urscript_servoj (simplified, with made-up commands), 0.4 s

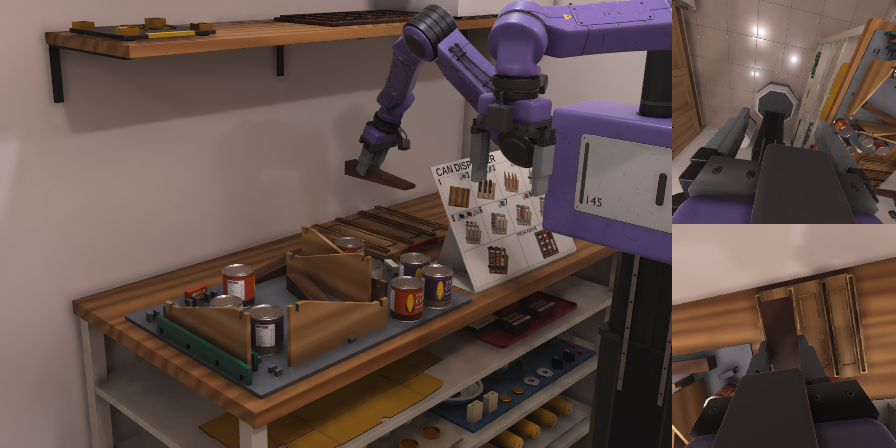R joints 154 37 -102 104 79 -44 -46, -8 -758 1081, 0 -41 -91, -100 1 -1, 39. L joints 152 -8 38 68 21 -103 71, 489 -17 1289, 0 0 -100, 0 -100 0, 94. Torso joints 839. Base. Camera 1481 620 1599, -67 -67 -31, -71 70 1
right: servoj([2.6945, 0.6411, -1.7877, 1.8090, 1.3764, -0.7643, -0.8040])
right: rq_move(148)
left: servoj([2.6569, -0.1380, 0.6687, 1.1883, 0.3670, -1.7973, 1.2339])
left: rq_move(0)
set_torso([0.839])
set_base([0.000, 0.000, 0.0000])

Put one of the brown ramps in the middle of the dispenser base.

right: servoj([2.6755, 0.9350, -1.9321, 1.5462, 1.5818, -0.9373, -0.8623])
right: rq_move(175)
left: servoj([2.6575, -0.1362, 0.6678, 1.1908, 0.3653, -1.7954, 1.2320])
set_base([0.000, 0.000, 0.0004])
